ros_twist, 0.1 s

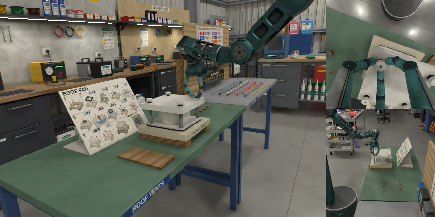R 485 -280 991, 0 0 -100, 52 85 0, 28, tips 0 -23 152, 19 11 152, -19 11 152. Base. Camera 383 877 1233, 22 -94 -26, -98 -21 -6

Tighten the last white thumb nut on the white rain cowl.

twist: {linear: {x: 0.001, y: 0.005, z: -0.006}, angular: {x: 0.04, y: 0.03, z: 2.05}}
gripper: {position: 0.033}
thumb: {thumb_x: 0.000, thumb_y: -0.027, thumb_z: 0.000}
index: {index_x: 0.018, index_y: 0.014, index_z: -0.009}
middle: {middle_x: -0.020, middle_y: 0.016, middle_z: 0.000}
cmd_vel: {linear: {x: 0.000, y: 0.000}, angular: {z: 0.00}}
